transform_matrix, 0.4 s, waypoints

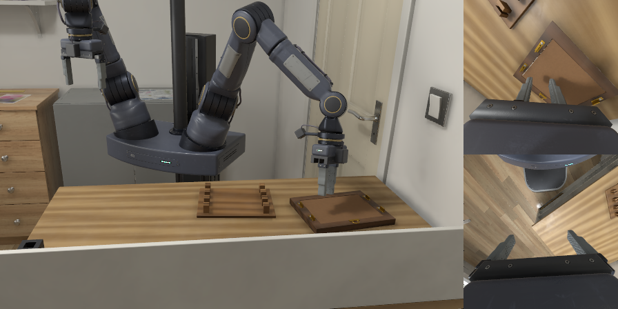R 370 -77 308, 0 0 -100, 0 100 0, 110. L 289 625 76, 26 6 -96, -93 29 -24, 34. Base. Camera 1299 786 547, -86 -37 -35, -40 92 2
right matrix: -1.000 0.000 -0.002 0.370 0.000 1.000 -0.002 -0.077 0.002 -0.002 -1.000 0.308; gripper: 0.110
left matrix: -0.266 -0.927 0.264 0.289 -0.955 0.291 0.062 0.625 -0.134 -0.235 -0.963 0.076; gripper: 0.034
base: 0.000 0.000 0.000

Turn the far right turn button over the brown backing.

right matrix: -1.000 0.000 -0.001 0.370 0.000 1.000 -0.001 -0.077 0.001 -0.001 -1.000 0.308
left matrix: -0.678 -0.731 0.069 0.347 -0.732 0.681 0.014 0.612 -0.057 -0.040 -0.998 0.059
